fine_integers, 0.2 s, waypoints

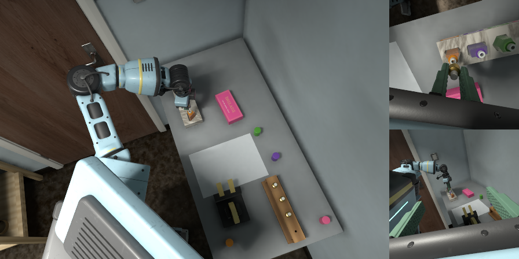R 379 -50 442, -15 99 -7, 99 15 -2, 110. L 159 633 146, -2 0 -100, 4 100 0, 20. Base. Camera 365 127 1171, -14 36 -92, 99 11 -11
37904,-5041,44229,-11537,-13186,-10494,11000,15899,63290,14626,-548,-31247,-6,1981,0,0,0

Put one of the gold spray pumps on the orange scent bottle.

37890,-5030,44247,-11537,-13187,-10494,11000,16359,63288,14460,-559,-31246,-11,993,-11,4,0
